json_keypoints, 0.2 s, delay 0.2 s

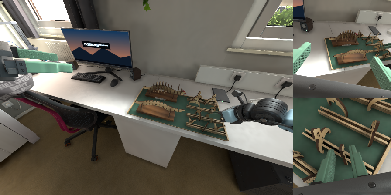R 550 -395 766, 60 20 -78, 31 -95 0, 26. L 519 210 1083, 66 -66 -37, -71 -70 0, 110. Base. Camera 238 -7 1181, 76 -6 -65, -8 -100 0
{"right": {"points": [478.6, -419.0, 859.6, 543.0, -373.7, 766.2, 557.3, -417.3, 766.2]}, "left": {"points": [440.0, 288.9, 1127.3, 472.5, 164.1, 1082.7, 564.7, 255.8, 1082.9]}, "base": [0.0, 0.0, 0.000]}

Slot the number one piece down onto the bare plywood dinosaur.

{"right": {"points": [478.5, -418.9, 859.8, 547.0, -385.9, 766.3, 553.2, -405.0, 766.3]}, "left": {"points": [440.0, 288.9, 1127.2, 472.5, 164.1, 1082.6, 564.7, 255.8, 1082.9]}}
